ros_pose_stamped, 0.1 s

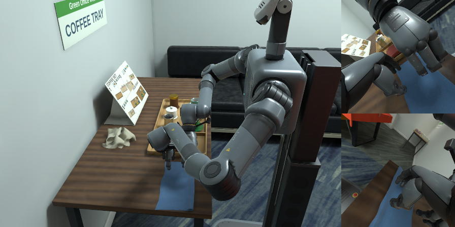R 332 55 84, -5 0 -100, -4 100 0, 46, tips 17 16 123, 26 78 125, 6 78 125, -15 78 121. L 431 71 84, -5 0 -100, -3 100 0, 48, tips 17 -14 124, 26 -78 125, 6 -78 125, -15 -79 121. Base. Camera 260 1018 868, 15 -86 -49, -99 -16 -2
right_pose: {position: {x: 0.3318, y: 0.0553, z: 0.0842}, orientation: {x: 0.019, y: -1.000, z: 0.000, w: 0.024}}
right_gripper: {position: 0.0460}
right_thumb: {thumb_x: 0.0168, thumb_y: 0.0156, thumb_z: 0.1231}
right_index: {index_x: 0.0264, index_y: 0.0781, index_z: 0.1249}
right_middle: {middle_x: 0.0056, middle_y: 0.0781, middle_z: 0.1245}
right_ring: {ring_x: -0.0154, ring_y: 0.0784, ring_z: 0.1213}
left_pose: {position: {x: 0.4312, y: 0.0713, z: 0.0843}, orientation: {x: 0.016, y: -1.000, z: -0.001, w: 0.026}}
left_gripper: {position: 0.0479}
left_thumb: {thumb_x: 0.0172, thumb_y: -0.0137, thumb_z: 0.1236}
left_index: {index_x: 0.0264, index_y: -0.0778, index_z: 0.1248}
left_middle: {middle_x: 0.0056, middle_y: -0.0784, middle_z: 0.1245}
left_ring: {ring_x: -0.0154, ring_y: -0.0786, ring_z: 0.1211}
base: {forward: 0.0000, left: 0.0000, turn_left: 0.000}

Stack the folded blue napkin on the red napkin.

right_pose: {position: {x: 0.3299, y: 0.0867, z: 0.0790}, orientation: {x: 0.019, y: -1.000, z: -0.002, w: 0.023}}
right_thumb: {thumb_x: 0.0167, thumb_y: 0.0157, thumb_z: 0.1231}
right_index: {index_x: 0.0266, index_y: 0.0781, index_z: 0.1249}
right_ring: {ring_x: -0.0157, ring_y: 0.0785, ring_z: 0.1213}
left_pose: {position: {x: 0.4284, y: 0.0981, z: 0.0778}, orientation: {x: 0.016, y: -1.000, z: -0.002, w: 0.027}}
left_gripper: {position: 0.0417}
left_thumb: {thumb_x: 0.0171, thumb_y: -0.0165, thumb_z: 0.1236}
left_index: {index_x: 0.0263, index_y: -0.0762, index_z: 0.1248}
left_middle: {middle_x: 0.0056, middle_y: -0.0772, middle_z: 0.1245}
left_ring: {ring_x: -0.0157, ring_y: -0.0785, ring_z: 0.1211}
